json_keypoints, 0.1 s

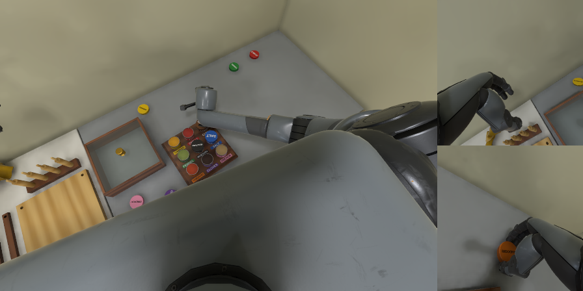R 579 -143 20, 1 -2 -100, 97 -23 1, 44, tips 16 15 123, 26 75 125, 6 76 124, -13 40 62. L 514 383 369, 1 -1 -100, -98 -19 -1, 53, tips 17 -12 124, 27 -81 125, 6 -81 125, -13 -41 66. Base. Head -23 69. Camera 102 -22 748, 33 -14 -93, -39 -92 0
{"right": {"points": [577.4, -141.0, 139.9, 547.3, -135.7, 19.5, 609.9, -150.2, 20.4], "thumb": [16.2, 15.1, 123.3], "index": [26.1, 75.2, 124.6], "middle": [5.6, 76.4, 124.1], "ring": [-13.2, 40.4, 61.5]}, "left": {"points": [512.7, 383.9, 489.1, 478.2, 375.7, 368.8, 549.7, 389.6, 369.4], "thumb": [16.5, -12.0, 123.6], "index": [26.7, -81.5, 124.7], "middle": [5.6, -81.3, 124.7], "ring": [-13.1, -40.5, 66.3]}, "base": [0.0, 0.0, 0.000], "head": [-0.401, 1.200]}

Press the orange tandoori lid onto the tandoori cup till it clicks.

{"right": {"points": [575.8, -140.1, 160.8, 553.8, -137.1, 40.3, 602.1, -147.8, 41.4], "thumb": [17.3, 29.1, 121.5], "index": [26.1, 68.3, 123.7], "middle": [5.6, 69.3, 122.5], "ring": [-13.2, 40.4, 59.4]}, "left": {"points": [512.1, 383.9, 489.4, 477.8, 375.7, 369.0, 549.1, 389.6, 369.7], "thumb": [16.5, -12.3, 123.6], "index": [27.2, -81.1, 124.7], "middle": [5.6, -80.5, 124.6], "ring": [-13.3, -40.5, 66.4]}}
